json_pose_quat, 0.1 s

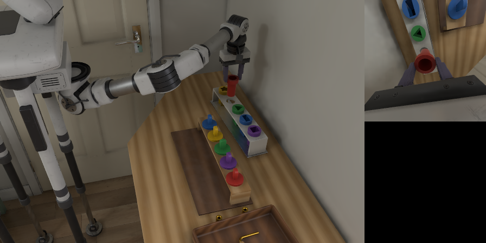R 849 21 201, 0 0 -100, -100 -3 0, 50. Camera 378 -1072 943, 18 75 -64, 97 -24 -1
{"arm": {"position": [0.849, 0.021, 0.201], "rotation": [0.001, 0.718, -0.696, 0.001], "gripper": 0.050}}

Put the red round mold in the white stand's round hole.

{"arm": {"position": [0.852, 0.029, 0.181], "rotation": [-0.001, 0.721, -0.693, 0.005], "gripper": 0.044}}
